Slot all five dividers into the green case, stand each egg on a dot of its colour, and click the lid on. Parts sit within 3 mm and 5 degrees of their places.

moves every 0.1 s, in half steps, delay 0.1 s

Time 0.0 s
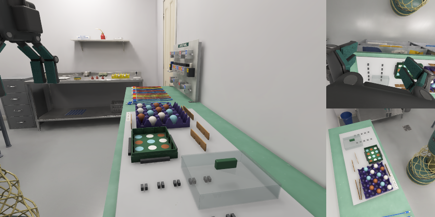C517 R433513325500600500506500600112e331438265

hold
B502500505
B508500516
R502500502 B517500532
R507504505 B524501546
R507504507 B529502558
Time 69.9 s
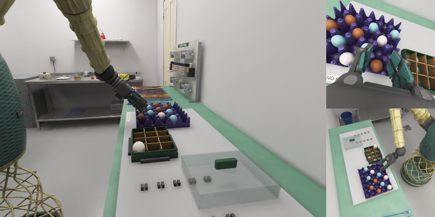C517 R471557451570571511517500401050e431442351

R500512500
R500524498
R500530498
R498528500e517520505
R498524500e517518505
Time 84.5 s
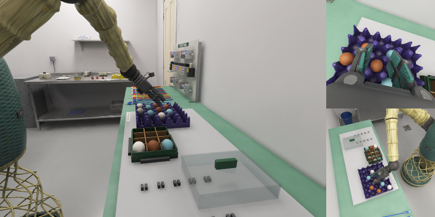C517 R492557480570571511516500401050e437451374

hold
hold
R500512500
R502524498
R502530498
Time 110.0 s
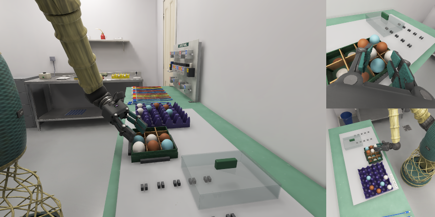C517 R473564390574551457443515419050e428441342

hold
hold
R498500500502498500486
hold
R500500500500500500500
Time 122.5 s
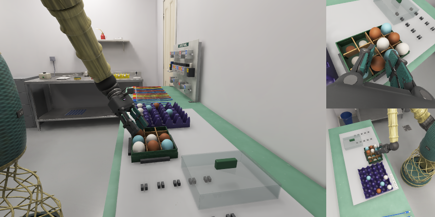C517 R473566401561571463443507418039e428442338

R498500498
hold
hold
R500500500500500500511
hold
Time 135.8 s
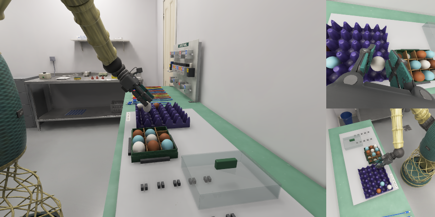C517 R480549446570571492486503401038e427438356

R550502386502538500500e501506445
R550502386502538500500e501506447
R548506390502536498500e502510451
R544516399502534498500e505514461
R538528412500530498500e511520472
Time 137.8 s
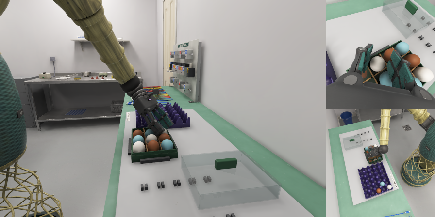C517 R497566405561571464443508418050e434447340

hold
hold
R498478500
R499456506500498500500e482482487
R497440529498492502500e479476495
R494440558498484502500e482476513
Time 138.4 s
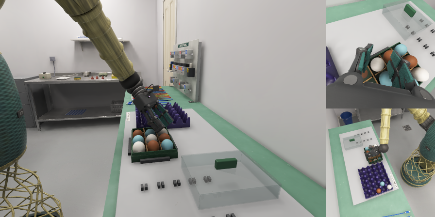C517 R497561405561571464443508418050e432445339

R491458593498478500500e491482542
R489478615498474500500e503494564
R489494626498472500500e509502574
R489498626498472500500e511506575
R487500626498472502500e511510575
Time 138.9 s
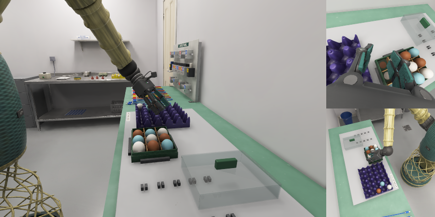C517 R495552430566571476461505408050e430442351

R489500626498472500500e509510574
R489502626500472500500e507514574
R487502626500472500500e504516572
R487500624498472500500e506518570
R489500624498472500500e504520568
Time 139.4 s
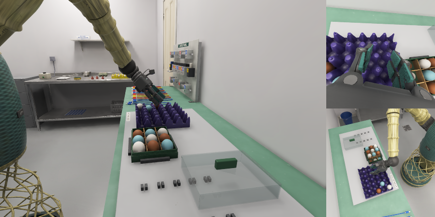C517 R492552464570571491485502401050e432445372

R489504624500472500500e504524568
R489506615500472500500e505526564
R491510599500476500500e505526556
R493516578500482498500e504524546
R497520551500486498500
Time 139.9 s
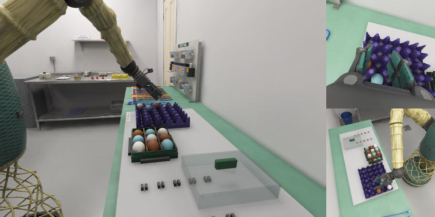C517 R489553493570571505508500400050e433451391

R498520527500490500500
R500512510
R498504502502498500500
hold
hold
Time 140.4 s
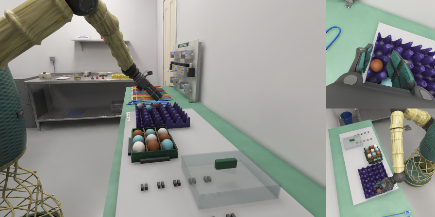C517 R488557504569571512517500401050e434454396

hold
hold
R502512500
R504524497
R502530500e509516507
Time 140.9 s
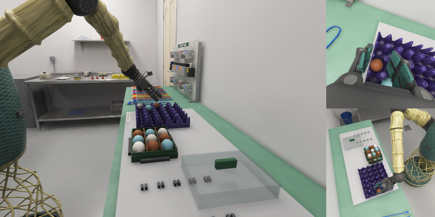C517 R488558503569571512517500401050e434455396

R500528500e509516507
R498524500e507514507
R498520500
hold
R500502500
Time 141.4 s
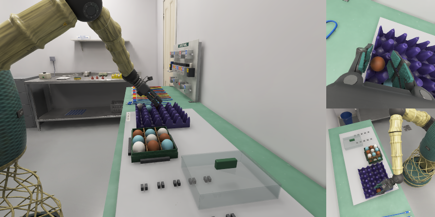C517 R489565503569571512517500401050e436459398

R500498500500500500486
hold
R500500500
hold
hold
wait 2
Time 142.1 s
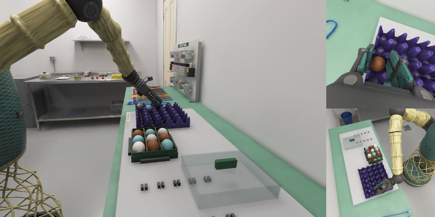C517 R489565503569571512517500401039e436459398

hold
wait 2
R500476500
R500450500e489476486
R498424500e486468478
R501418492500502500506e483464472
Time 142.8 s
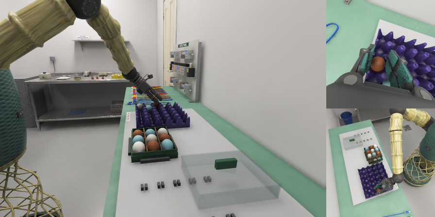C517 R489560503569571512517500401040e435456396

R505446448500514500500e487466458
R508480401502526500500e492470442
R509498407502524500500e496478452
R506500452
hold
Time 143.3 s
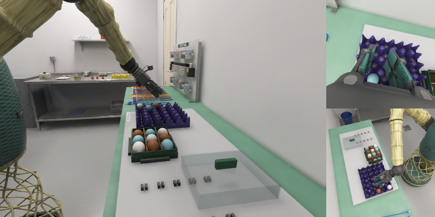C517 R490548488571571504504502400036e432448385

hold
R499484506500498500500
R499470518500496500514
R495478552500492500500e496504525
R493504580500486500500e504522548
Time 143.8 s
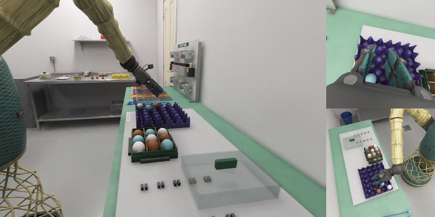C517 R490546488570571504504501400038e431446384

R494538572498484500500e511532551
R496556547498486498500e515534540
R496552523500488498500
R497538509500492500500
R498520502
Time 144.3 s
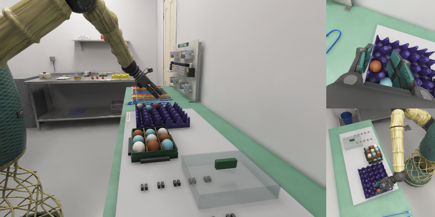C517 R489553503570571510515500401050e433453395

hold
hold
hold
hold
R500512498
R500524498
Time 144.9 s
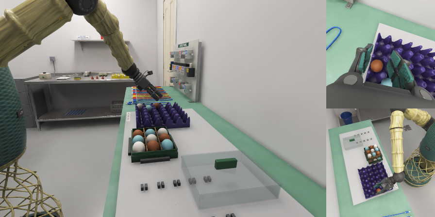C517 R489557504569571512518500402050e434454396

R500530500e509516505
R498528500e509516505
R498524500e507512505
R500520500
R500512500
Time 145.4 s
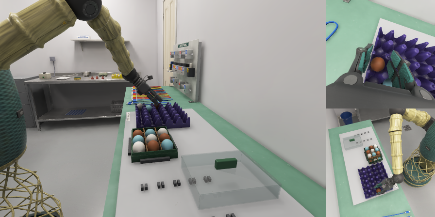C517 R489564503569571512518500402050e436458397

hold
hold
R500498500502500500486
hold
hold
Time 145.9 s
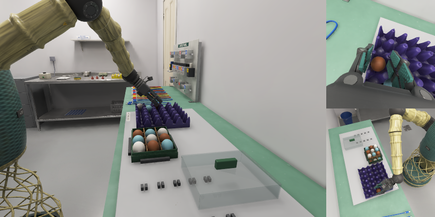C517 R489565503569571513518501402040e436458398

hold
hold
hold
R500476500
R500450500e487476486
R498426500e484468478
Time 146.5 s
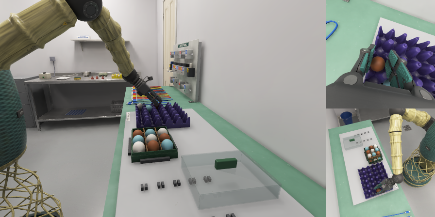C517 R489564503569571513518501402038e435457397

R499420492500502500500e483464472
R504444451500512498500e485464460
R510478403500524498500e489468449
R512496378500532498500e493472444
R512498370500534498500e494474442
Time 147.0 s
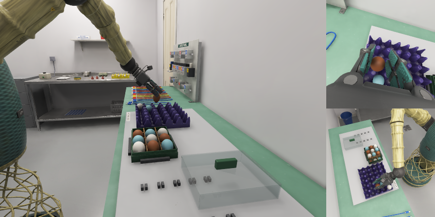C517 R489549496571570509511501401038e431448387

R510502370500534498500e492476442
R510500370499536496500e493478444
R510500368497536496500e493482444
R510500368498536498500e492484442
R510502368498536498500e494488442
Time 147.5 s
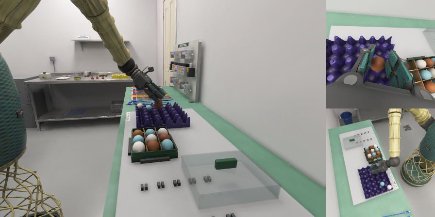C517 R492549458571568484477501403038e430442371

R510504368498536498500e494490442
R509514375498534498500e498496450
R507524389498532498500e503504461
R505544424498524498500e516516485
R504558463498514498500e524524510
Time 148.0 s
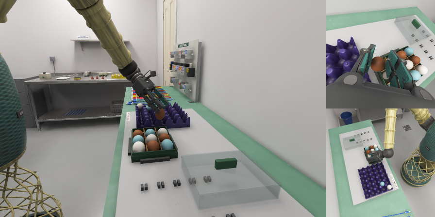C517 R495551424564567463449501414038e429440356

R502558487498508498500e524526520
R498544498
R498530498
R498520500
R498512498
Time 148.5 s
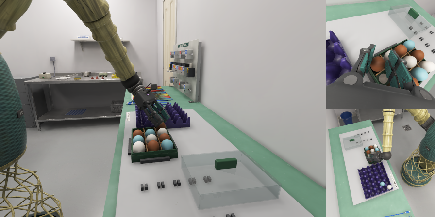C517 R495564419562566458443501418038e434446359

hold
R497502496
hold
hold
R500502500500500502511
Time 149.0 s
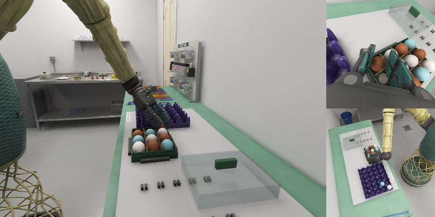C517 R495565418562566458443501418038e434446360

hold
hold
hold
hold
hold
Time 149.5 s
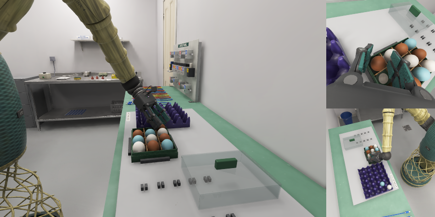C517 R495566418562567458443501418049e434446359

R498476500
R497454507500498500500e483478485
R487440531500490500500e478474490
R478444559500480500500e474472504
R465462591500474502500e480480526
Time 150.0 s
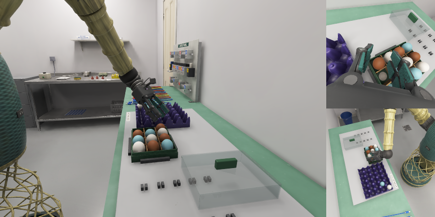C517 R493556423564567461447501415049e431442357

R456480611500470502500e487488545
R455494617500468502500e493496554
R455498617500468502500e495500556
R453500618503468504500e497502555
R453500620503468504500e498504557
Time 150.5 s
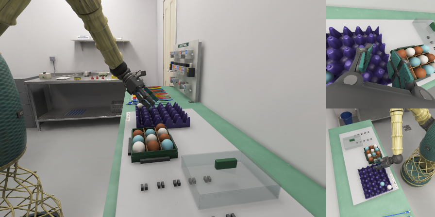C517 R483552449570568478470500405049e427439369

R453500620500468502500e496508558
R453502618500468502500e496512558
R454502613501468504500e497512555
R456504609503470504500e499514553
R461510594502474502500e500518547
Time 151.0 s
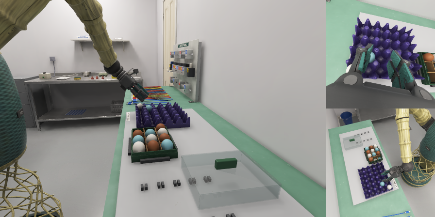C517 R469552484571570501502500400049e426441385

R470516576500478502500e501518540
R482518550500484502500e505516528
R490518526502490500500e507514515
R496512511502494500500
hold
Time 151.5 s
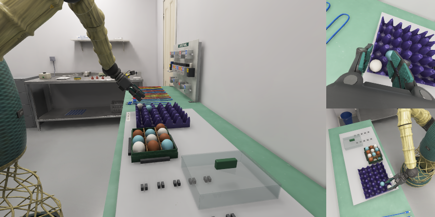C517 R463557499570571512517500401049e426446395

hold
hold
hold
R500512502
R500524502
R500530502
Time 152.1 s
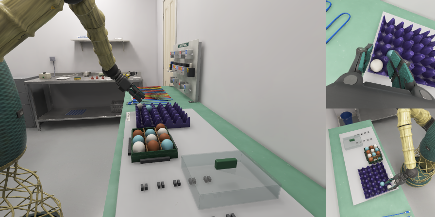C517 R463558499569571513518500402049e427446396

R500528500
R498526498e510514510
R498520500e510514509
R500512500
hold
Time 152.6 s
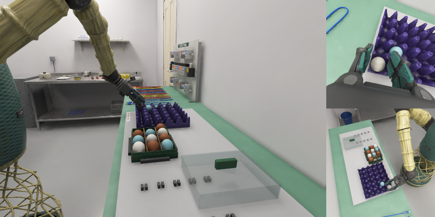C517 R463565499570571513518500402049e429450399

hold
R498498500500500500486
hold
hold
hold
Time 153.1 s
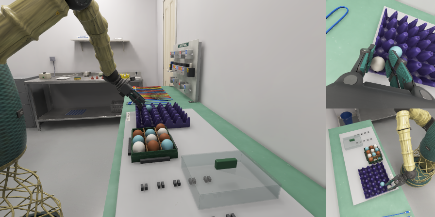C517 R463565499570571513518500402038e429450399

hold
hold
R500476500
R500450500e488478480
R500424500e483468470
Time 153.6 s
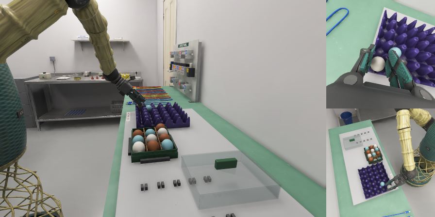C517 R463562499570571513518500402038e428449399

R503420491500504500500e482464465
R514444451500514500500e488468451
R524480405502524502500e498476440
R530496379504532499500e502480431
R531500373502534500500e502482431
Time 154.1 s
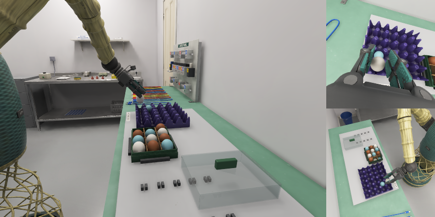C517 R467548485570571505505502400038e425441386

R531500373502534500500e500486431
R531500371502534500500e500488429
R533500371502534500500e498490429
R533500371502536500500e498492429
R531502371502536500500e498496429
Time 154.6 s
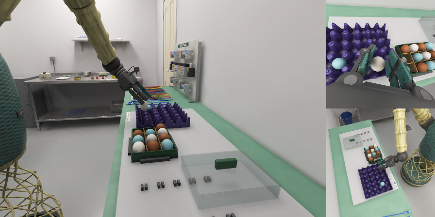C517 R474548454570571487478505403038e425437366

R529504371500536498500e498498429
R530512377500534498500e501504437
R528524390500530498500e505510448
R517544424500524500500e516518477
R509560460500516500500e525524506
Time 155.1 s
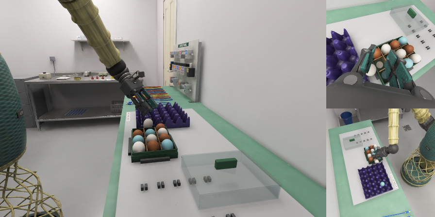C517 R482552419563571467447507415035e425437348

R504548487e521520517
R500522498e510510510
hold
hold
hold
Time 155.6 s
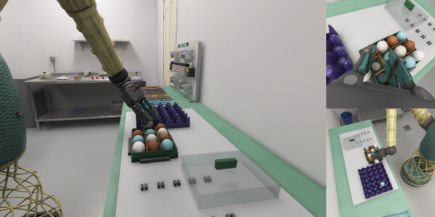C517 R483560415561571464443507418035e429441349

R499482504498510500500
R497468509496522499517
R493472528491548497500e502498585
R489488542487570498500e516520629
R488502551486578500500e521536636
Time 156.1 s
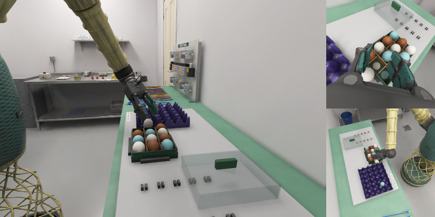C517 R482555419550568446424505435053e429440358

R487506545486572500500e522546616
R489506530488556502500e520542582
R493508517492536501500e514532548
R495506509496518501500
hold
